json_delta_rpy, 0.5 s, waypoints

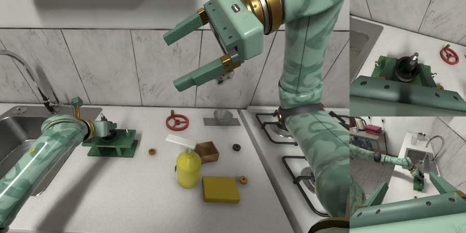R 378 -168 1317, 43 76 -49, 89 -28 35, 110. L 652 -10 1010, 69 -42 -59, -51 -86 2, 58. Base. Head -28 38. Camera 138 -40 1401, 70 -36 -62, -46 -89 0

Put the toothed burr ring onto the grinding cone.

{"right": {"position": {"x": -0.2, "y": 0.0, "z": 0.1}}, "left": {"position": {"x": -1.3, "y": -2.9, "z": -7.4}, "rotation": {"roll": 0.0, "pitch": -0.1, "yaw": 0.0}, "grip": 0.44}, "base": {"forward": -0.1, "left": -0.1, "turn_left": 0.0}}
